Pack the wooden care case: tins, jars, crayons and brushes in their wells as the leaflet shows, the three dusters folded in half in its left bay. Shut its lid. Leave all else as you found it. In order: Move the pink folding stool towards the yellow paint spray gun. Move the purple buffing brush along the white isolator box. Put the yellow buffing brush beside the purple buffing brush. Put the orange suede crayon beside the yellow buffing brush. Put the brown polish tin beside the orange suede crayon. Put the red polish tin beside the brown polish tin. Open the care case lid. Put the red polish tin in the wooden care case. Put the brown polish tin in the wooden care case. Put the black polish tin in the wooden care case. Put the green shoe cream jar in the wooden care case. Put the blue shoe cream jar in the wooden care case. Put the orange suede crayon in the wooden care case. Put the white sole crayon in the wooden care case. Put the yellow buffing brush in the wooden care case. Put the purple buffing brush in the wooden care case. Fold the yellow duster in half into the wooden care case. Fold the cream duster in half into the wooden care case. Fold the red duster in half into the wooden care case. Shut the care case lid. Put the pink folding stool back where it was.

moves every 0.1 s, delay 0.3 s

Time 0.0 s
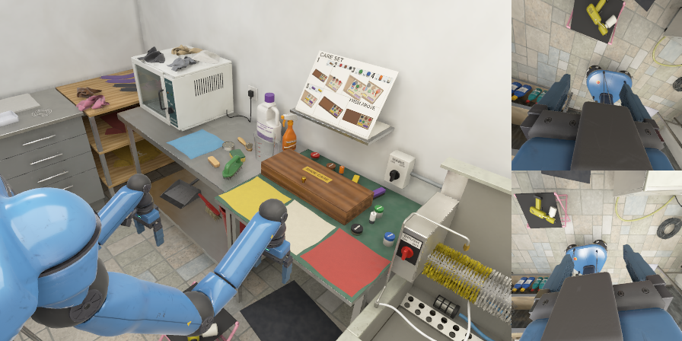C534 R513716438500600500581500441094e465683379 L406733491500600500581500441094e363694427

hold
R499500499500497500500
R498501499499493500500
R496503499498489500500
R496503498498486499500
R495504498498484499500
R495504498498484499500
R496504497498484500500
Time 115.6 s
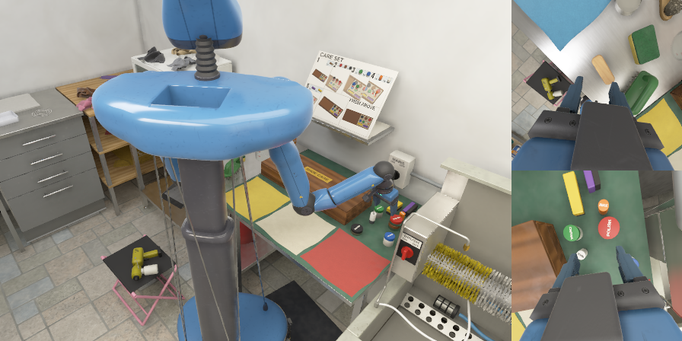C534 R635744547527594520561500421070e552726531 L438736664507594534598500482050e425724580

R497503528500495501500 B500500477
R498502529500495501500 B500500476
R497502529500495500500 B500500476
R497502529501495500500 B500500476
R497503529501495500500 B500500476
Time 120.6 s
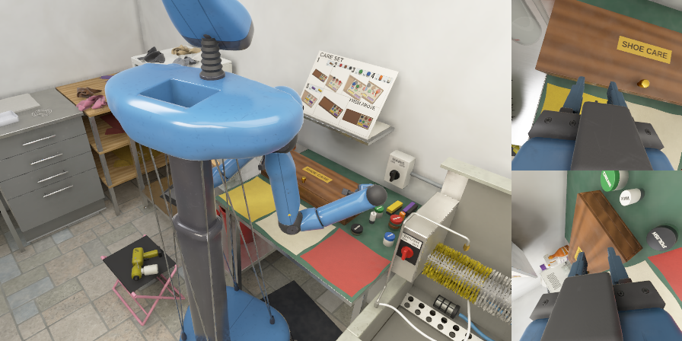C534 R606734555499560580497580440041e535729508 L533736616543579544572500430044e444729569

R488491498512504512500 L527506479502503497500
R489492498511503510500 L525506480502503497500
R491493498510503509500 L522506482502502497500
R493493499508502508500 L518505486502501498500
R495496499506501506500 L514504490502501498500
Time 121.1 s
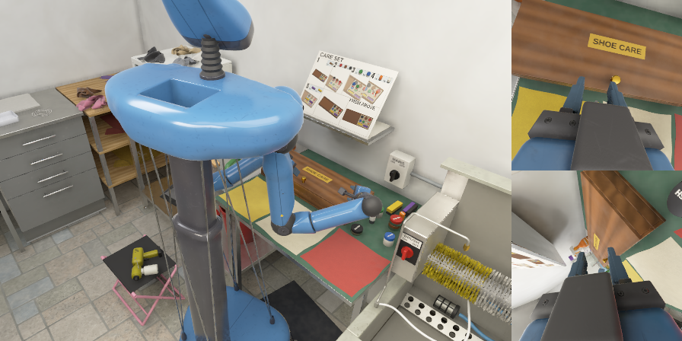C534 R599729554496543590476587458041e530730508 L545738606548574547569500428044e448729568

R499499499 L509503494
hold
hold
L501502501
hold
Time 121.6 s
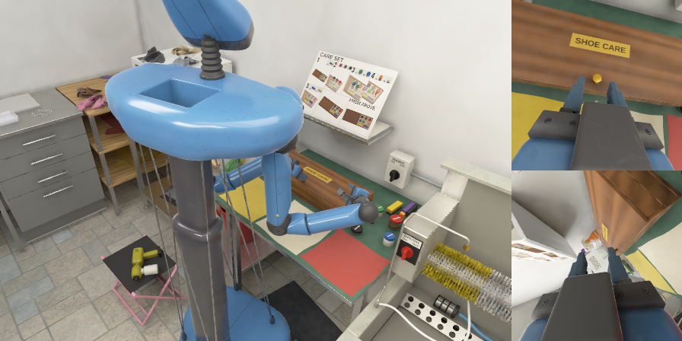C534 R596726553495532595466588468041e526730508 L552739600552571548568500427044e451728566

hold
R501502501 L502503501
L503504501
R502502501
hold
hold
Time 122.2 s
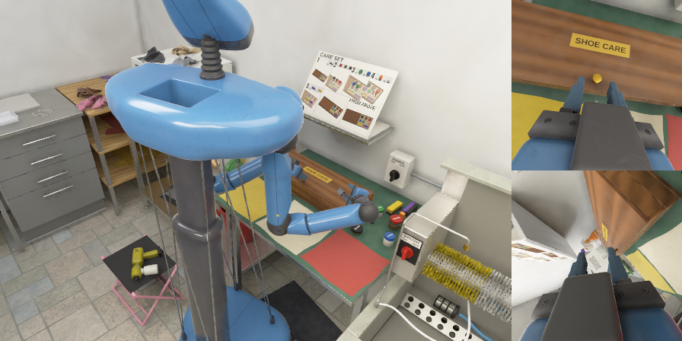C534 R596726554494532595466588468041e526730508 L552740600552571548568500427044e451728566

L504504502
L506508504
L508511506
L510512508
L510513508499501500500
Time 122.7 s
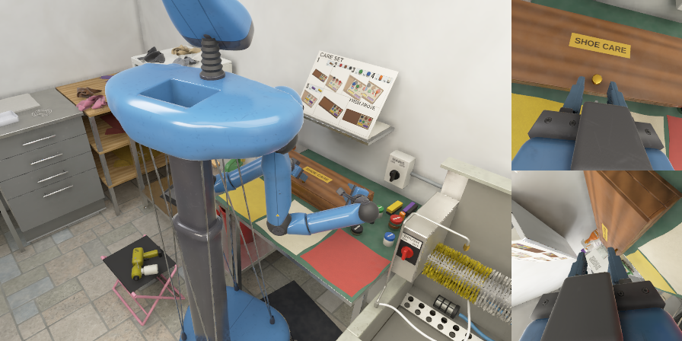C534 R596726554495532595466588468041e526730508 L553741601552571548568500427044e451728566

L509512507
L507510506
L506508504
L504505502
hold
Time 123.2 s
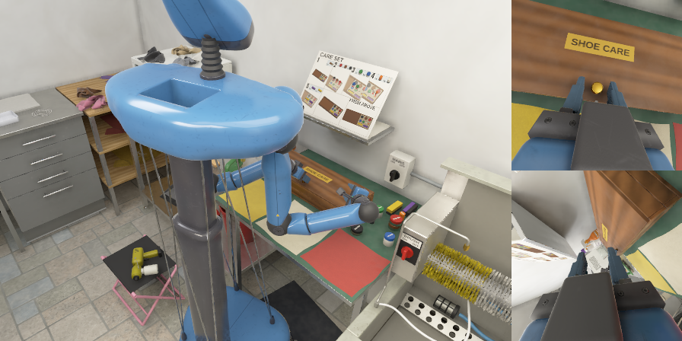C534 R596726554495532595466588468041e526730508 L557747605552571547567500426044e453727568

hold
L502502500500500501495
hold
hold
L501502501500500500495
hold
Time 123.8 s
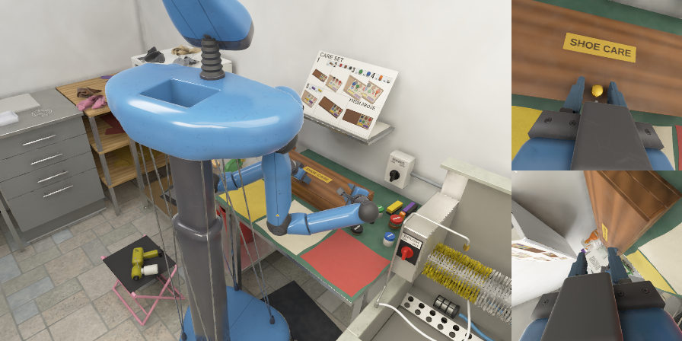C534 R596726554495532595466588468041e526730508 L558747605552572547567500426039e454727568

L502502500500500500495
L502502500
L502502500500500500495
hold
L502502501500500500495
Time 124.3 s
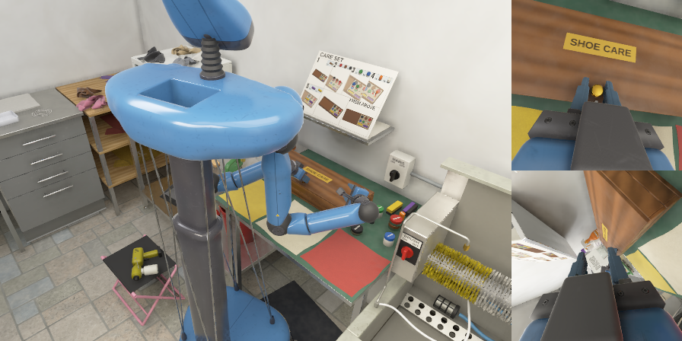C534 R596726554495532595466588468041e526730508 L558747605552571547567500426029e454727568

hold
L501502501500500500495
hold
hold
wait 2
L501500501500500501500
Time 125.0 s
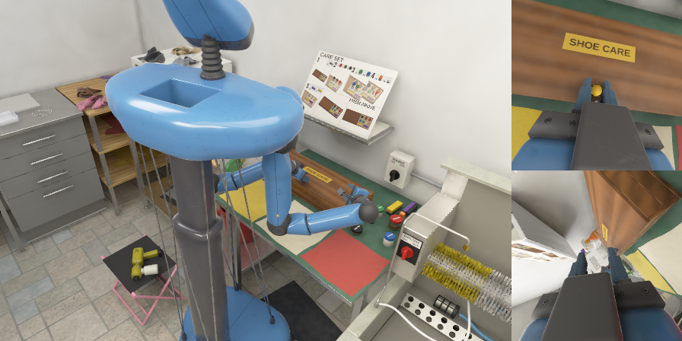C534 R596726554495532595466588468041e526730508 L558747605552571547567500426022e454727568

L501498502499500502500
L502496502498500502500
L502495502498499502500
L501495502498499502500
L501496501498500503500
L501496501498500503500
L501495501498500503500
